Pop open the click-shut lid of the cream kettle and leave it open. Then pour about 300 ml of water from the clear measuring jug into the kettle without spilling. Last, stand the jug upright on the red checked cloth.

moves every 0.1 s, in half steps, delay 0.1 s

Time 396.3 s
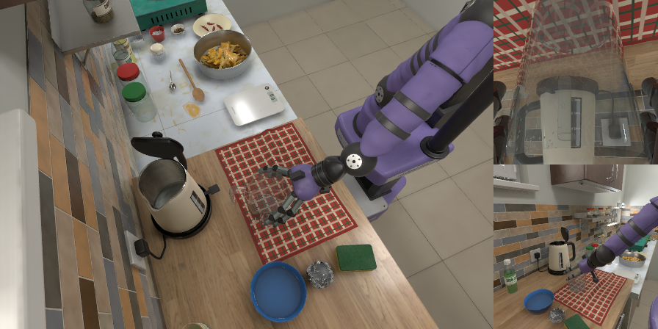C561 R513681323424565494507500400126t519426647i518572648m482573647r482426647e610584364

R504498500i500502499m500503499
R510496502
R521488503
R533478504m500499500
R541472502
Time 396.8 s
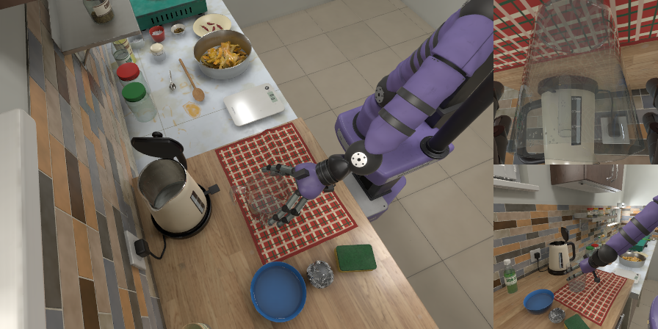C561 R518678324424565494507499400126t519425647i518573647m482575646r482426647e611582370

R544468503
R546462502
R545456505501500502500
R542446504
R541434502
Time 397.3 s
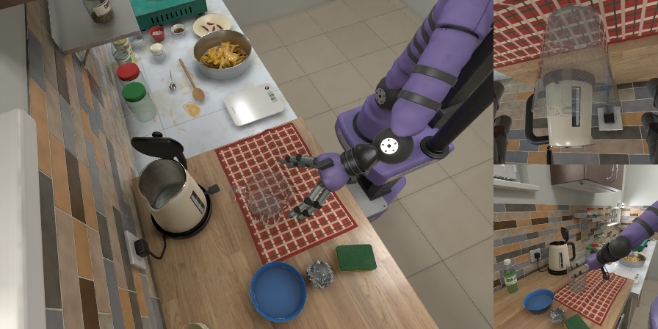C561 R530667325424565494508500400126t519425647i518573647m482574647r482426647e609577388

R537430502
R532432502
R525444501
R519460502
R510478502
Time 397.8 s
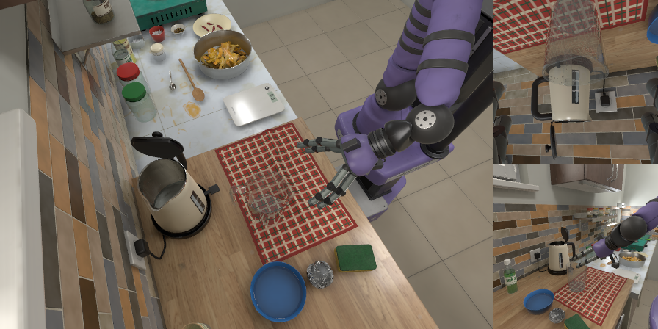C561 R538652325424565494507500400126t519425647i518573647m482574647r482426647e605577401

R504492498500500500500
hold
hold
hold
hold
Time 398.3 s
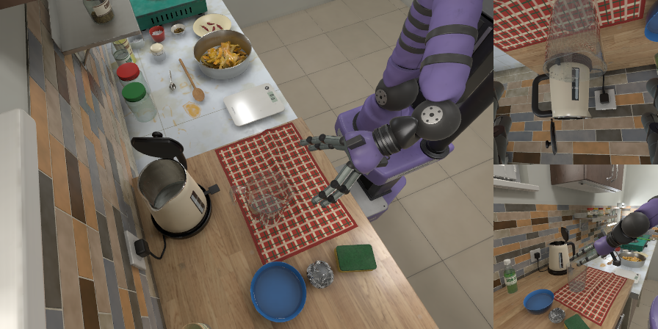C561 R539650325424565494508500400126t519425647i518573647m482574647r482426647e604577403

hold
hold
hold
hold
hold
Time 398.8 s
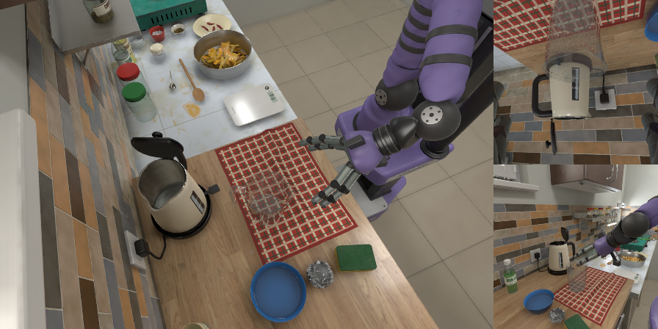C561 R539650325424565494508500400126t519425647i518573647m482574647r482426647e604577403

hold
hold
hold
hold
hold
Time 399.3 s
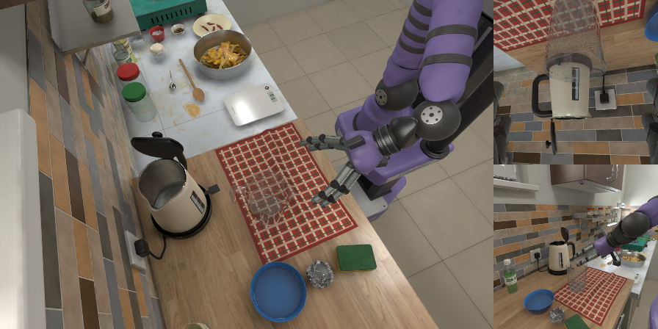C561 R539650325424565494508500400126t519425647i518573647m482574647r482426647e604577403

hold
hold
hold
hold
hold
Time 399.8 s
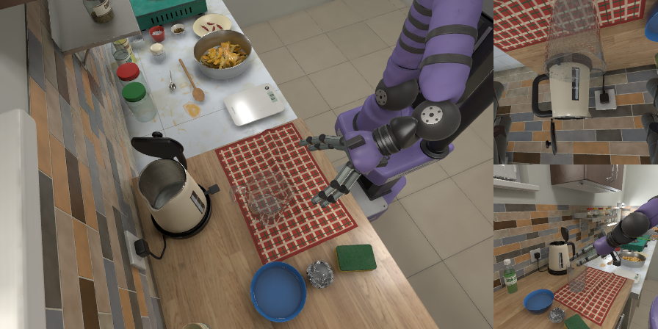C561 R539650325424565494508500400126t519425647i518573647m482574647r482426647e604577403

hold
hold
hold
hold
hold
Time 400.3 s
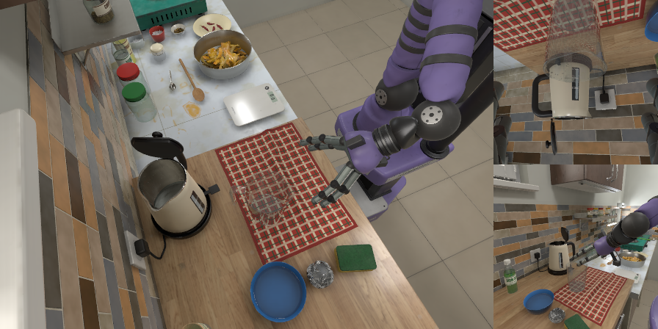C561 R539650325424565494508500400126t519425647i518573647m482574647r482426647e604577403

done
